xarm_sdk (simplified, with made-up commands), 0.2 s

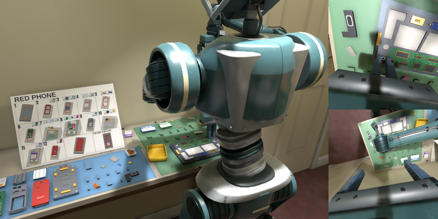R 396 -130 366, 0 0 -100, 0 100 0, 110. L 345 -124 27, 0 0 -100, -1 100 0, 12. Base. Camera -518 461 656, 84 -34 -44, -37 -93 0
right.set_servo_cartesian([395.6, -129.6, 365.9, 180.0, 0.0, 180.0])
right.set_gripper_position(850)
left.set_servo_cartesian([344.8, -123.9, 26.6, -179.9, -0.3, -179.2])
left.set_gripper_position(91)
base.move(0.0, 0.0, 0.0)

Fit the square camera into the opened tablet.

right.set_servo_cartesian([395.6, -129.5, 365.9, 180.0, 0.0, 180.0])
left.set_gripper_position(199)
base.move(0.0, -0.2, 0.0)
